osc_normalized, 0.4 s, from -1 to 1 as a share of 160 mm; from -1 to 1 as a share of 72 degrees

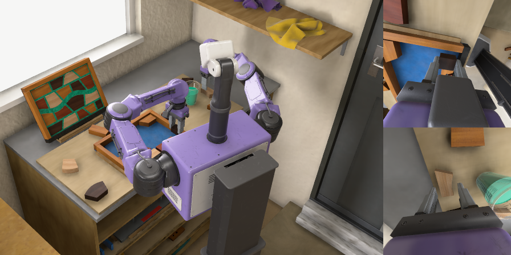R 657 -423 74, 0 0 -100, -24 97 0, 50. L 457 -111 84, 0 0 -100, -97 -26 0, 38. Base. Camera -858 768 1457, 61 -45 -65, -55 -83 5

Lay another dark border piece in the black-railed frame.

[-0.013, -0.008, -0.138, 0.000, 0.000, 0.000, -0.07, -0.005, 0.000, -0.166, 0.007, -0.001, 0.000, 0.24, 0.000, 0.000, 0.000]
